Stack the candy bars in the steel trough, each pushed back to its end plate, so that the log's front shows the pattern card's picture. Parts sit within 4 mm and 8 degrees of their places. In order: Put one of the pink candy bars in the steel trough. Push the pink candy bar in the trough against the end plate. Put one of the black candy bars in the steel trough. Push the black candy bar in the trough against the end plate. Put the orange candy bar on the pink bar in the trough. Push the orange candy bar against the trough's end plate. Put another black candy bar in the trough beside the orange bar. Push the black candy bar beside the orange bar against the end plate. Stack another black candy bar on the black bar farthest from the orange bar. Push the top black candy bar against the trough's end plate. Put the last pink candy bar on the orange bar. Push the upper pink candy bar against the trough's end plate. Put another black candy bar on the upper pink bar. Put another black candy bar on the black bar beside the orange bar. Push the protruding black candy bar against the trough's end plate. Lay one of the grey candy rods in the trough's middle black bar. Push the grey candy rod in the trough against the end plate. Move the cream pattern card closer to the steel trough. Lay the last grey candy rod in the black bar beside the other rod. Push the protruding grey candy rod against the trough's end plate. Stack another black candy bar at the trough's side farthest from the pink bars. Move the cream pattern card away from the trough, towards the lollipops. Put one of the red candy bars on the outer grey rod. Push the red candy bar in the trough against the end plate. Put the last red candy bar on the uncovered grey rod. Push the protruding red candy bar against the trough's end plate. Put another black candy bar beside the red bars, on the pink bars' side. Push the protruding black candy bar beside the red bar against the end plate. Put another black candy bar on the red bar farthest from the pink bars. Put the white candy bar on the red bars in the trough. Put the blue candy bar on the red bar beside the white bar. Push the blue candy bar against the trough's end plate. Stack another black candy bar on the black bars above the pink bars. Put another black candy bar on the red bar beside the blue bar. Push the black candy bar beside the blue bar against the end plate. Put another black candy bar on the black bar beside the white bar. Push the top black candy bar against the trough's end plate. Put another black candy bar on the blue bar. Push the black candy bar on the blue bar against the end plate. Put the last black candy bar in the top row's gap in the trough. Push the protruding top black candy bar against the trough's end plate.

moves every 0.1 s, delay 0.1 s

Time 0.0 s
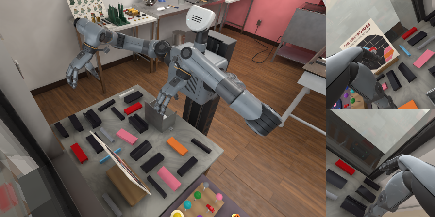C543 R415633435500600500427500432096t517487622i529606624m506607625r482607621e438625530 L514637406500600501573499569096t517513622i529394623m506393625r482393621e592609359

hold
R500498500 L500498500
R500495500e500495500 L500494500e500495500
R500490500e500489501 L500489500e500489500
R500484500e500483501 L500484500e500483500
R501479501e500480500 L501480501e500480500
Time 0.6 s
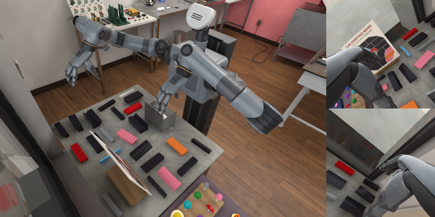C543 R414629435500600500427500432096t517487622i529606624m506607625r482607621e438622530 L514634406500600501573499569096t517513622i529394623m506393625r482393621e592606359

R501476500e500479499 L501476501e499478500
R500473500e499477498 L500474500e499477500
R500475500e500477499 L500475500e499477500
R500478500e500478500 L500478500e500478500
R500479500e500479501 L500480500e500479500
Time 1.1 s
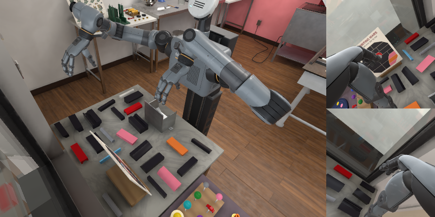C543 R415616435500600500427500432096t517487622i529606624m506607625r482607621e438610530 L514620406500600501573500569096t517513622i529394623m506393625r482393621e592594359

R500479500e500478501 L500480500e501479500
R500479500e500479500 L500479500e500480500
R500480500e500481500 L500480500e500480500
R500480500e500480500 L500480500e500480500
R500481500e500481501 L501481500e500480500
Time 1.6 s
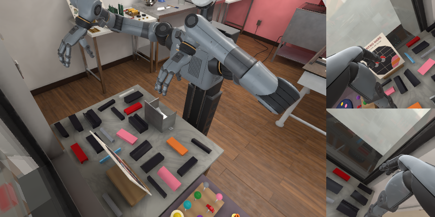C543 R414604435500600500427500432096t517487622i529606624m506607625r482607621e438599530 L514609406500600501573499569096t517513622i529394623m506393625r482393621e592583360

R500479500e500480500 L501479500e500479500
R501479500e500478501 L500479500e500478500
R501479500e500478501 L500479500e500478500
R500478500e500478500 L500477500e500478500
R500478500e500479500 L500478500e500479500
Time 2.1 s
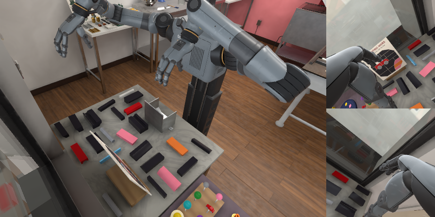C543 R415593435500600500427500432096t517487622i529606624m506607625r482607621e438587530 L514597406500600501573499569096t517513622i529394623m506393625r482393621e592571359

R500479501e500479500 L500479500e500479500
R500480500e500479501 L500480501e500479500
R500482500e500481501 L500483501e500481500
R500486500e500484502 L501487500e501483500
R500492500e500489502 L500492500e501488500
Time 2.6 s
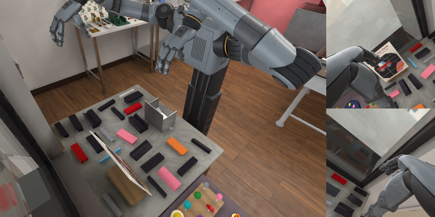C543 R414582435500600500427500432096t517487622i529606624m506607625r482607621e438575530 L514587406500600500573499569096t517513622i529394623m506393625r482393621e592559360

Le500495500
hold
L500499499
hold
hold
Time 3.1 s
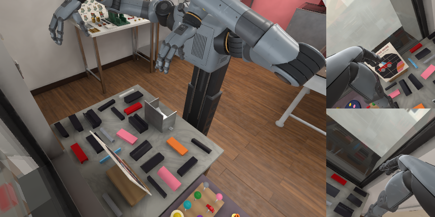C543 R414581435500600500427500432096t517487622i529606623m506607625r482607621e439572530 L514585406500600501573499569096t517513622i529394623m506393625r482393621e592556359

L498505500500496500500
L495511499500491499500e487496499
R500500500 L492517497500488498500e483492501
L491522494499486498500e483492501
L490528491500484498500e483492502
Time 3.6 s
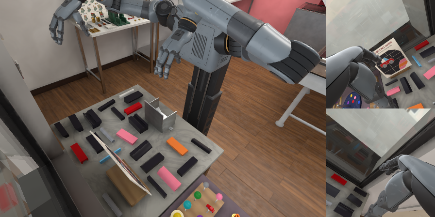C543 R415581435500600500427500432096t517487622i529606623m506607625r482607621e438572530 L511591405502600501562498578096t517513622i529394623m506393625r482393621e588555359

L490532488500482498500e483492502
L492533486500481498500e483493502
L493532484500481498500e483498501
L494530483501481498500e486499501
L496528483501481499500e488501501
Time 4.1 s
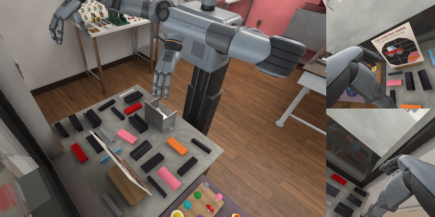C543 R415581435500600500427500432096t517487622i529606623m506607625r482607621e438572530 L507609397506600503531496595096t517513622i529394623m506393625r482393621e578552360

L498526483501481499500e488504501
L499523484501482498500e489501501
L499522485501482498500e489503501
L499520485501481498500e490503501
L500519486501481498500e491501501
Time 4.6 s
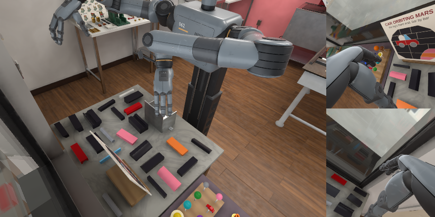C543 R415581435500600500427500432096t517487622i529606623m506607625r482607621e439572530 L506623389508599507495493600096t517513622i529394623m506393625r482393621e572553361

L501517486501481499500e494502500
L502517486502481499500e495509499
L502516487502482498500
L502514488502482498500
L501514488502481499500
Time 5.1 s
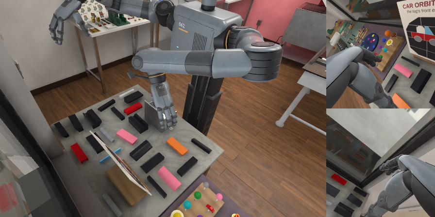C543 R415581435500600500427500432096t517487622i529606623m506607625r482607621e438573530 L506632381508599514459491591096t517513622i529394623m506393625r482393621e568556360

L502513488502481500500
L502513489502481500500
L503512490502481499500
L503512490502482499500
L503512490503482500500
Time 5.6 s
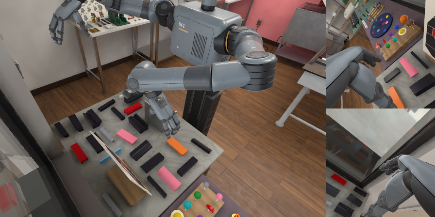C543 R415581435500600500427500432096t517487622i529606623m506607625r482607621e438573530 L507640375503598520429488569096t517513622i529394623m506393625r482393621e567563359

L502511490503481500500
L502510490502481500500
L503510491502481501500
L503509491502481501500
L503509492502482501500
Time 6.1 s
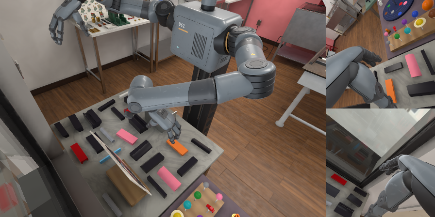C543 R414581435500600500427500432096t517487622i529606623m506607625r482607621e438573530 L508646370495597524409485538096t517513622i529394623m506393625r482393621e569568358

L503509492502482501500
L503509492502481501500
L503508493502481501500
L503507494502483501500
L502505496501490501500
